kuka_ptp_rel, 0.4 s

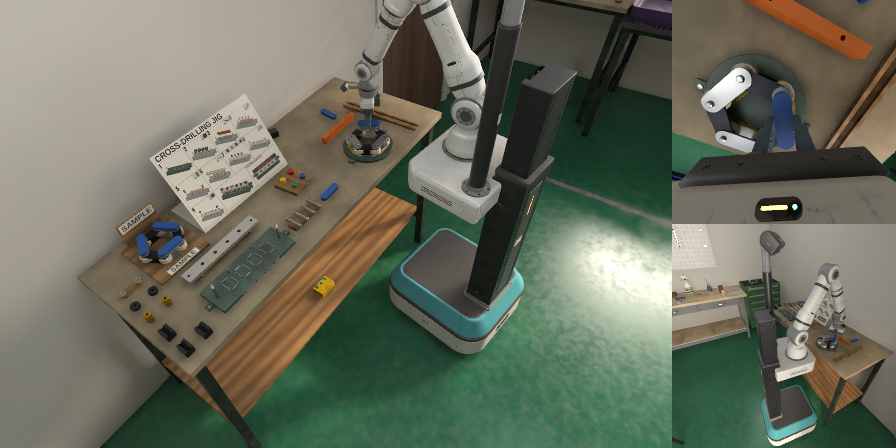R joints -10 24 130 0 26 -27, 450 72 81, 1 0 -100, 60 -80 0, 25. Torso joints 540. Base. Camera -546 1135 1136, 51 -43 -75, -71 -70 -8

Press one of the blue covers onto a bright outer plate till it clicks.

PTP_REL {A1 0.01, A2 1.51, A3 0.09, A4 0.01, A5 -1.61, A6 -0.02}
GRIP(16.2)
